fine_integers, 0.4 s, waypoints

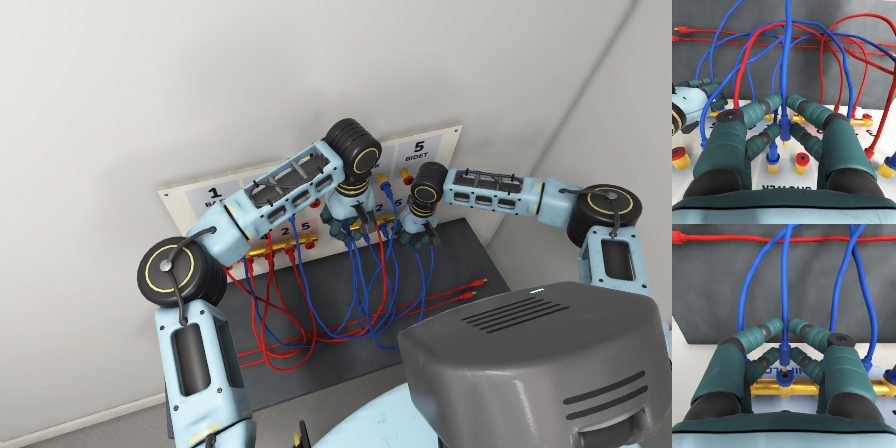R 508 -202 145, 1 0 -100, -2 100 0, 3, tips 19 -8 131, 19 11 131, -19 13 130, -19 -11 130. L 461 -12 337, 0 -1 -100, -6 100 -1, 2, tips 19 9 131, 19 -10 132, -19 -10 130, -19 13 130. Base. Camera 53 144 970, 55 -18 -82, -29 -96 1
50794,-20243,14512,-384,31267,59,257,1885,-824,13052,1857,1053,13050,-1857,1281,12981,-1857,-1133,12971,46134,-1235,33676,-979,31378,-88,235,1860,870,13141,1857,-985,13195,-1857,-1016,12977,-1857,1322,13015,0,0,0

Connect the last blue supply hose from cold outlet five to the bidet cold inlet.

52697,-20139,14550,-370,31265,56,38,1871,1414,11756,1857,-2259,10875,-1857,-1704,11124,-1857,1860,11094,46142,-1219,33679,-979,31386,-92,0,1851,-1585,11676,1857,2700,10697,-1857,2018,11034,-1857,-1747,11158,-14,1,2
